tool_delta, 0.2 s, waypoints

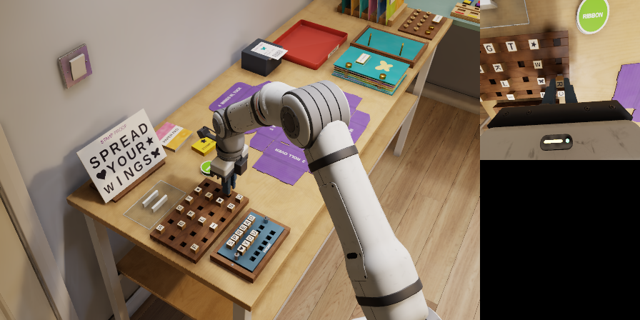R -9 942 909, -1 100 0, 54 0 84, 15. Base. Camera 993, 1 68 73, 100 -2 0

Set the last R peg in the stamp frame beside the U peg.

R490495472500500486485 B500500500
